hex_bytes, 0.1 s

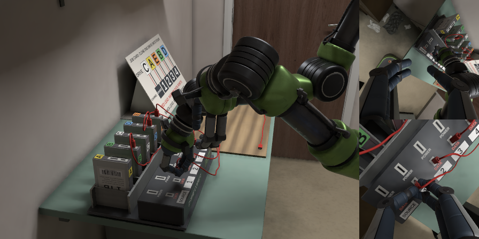R -11 580 911, 1 96 29, 84 -17 51, 0, tips 0 -8 143, 12 5 148, -12 -7 142. L 38 367 713, -19 92 33, -30 -38 88, 32, tips 0 25 146, 12 -24 146, -12 -24 146. Base. Camera 690, -1 43 90, 100 2 0

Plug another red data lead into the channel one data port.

800800800800800800FFF8007BF834800833833800832826800800800800800800BF6800800800800800800800800800800800800
